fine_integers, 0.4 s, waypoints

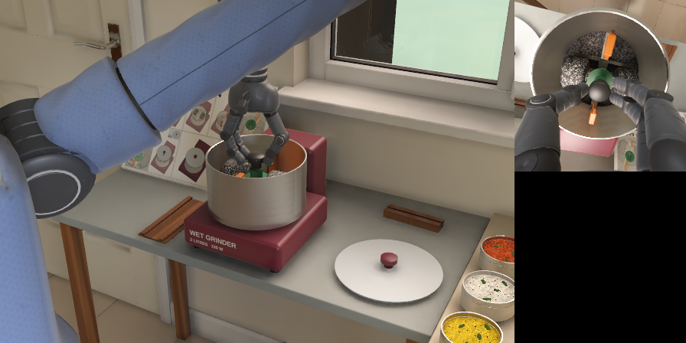R 410 -726 212, -2 0 -100, 73 68 -1, 38, tips 0 -31 177, 15 29 177, -15 29 177. Base. Camera -814 -158 867, 81 -38 -46, -43 -90 -2
41023,-72647,21187,-12509,-28663,114,3765,0,-3127,17652,1517,2914,17741,-1517,2862,17735,0,0,0

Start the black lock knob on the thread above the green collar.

41115,-72816,21140,-585,-31316,52,3785,0,-3070,17642,1517,2895,17841,-1517,2956,17835,1,3,-2
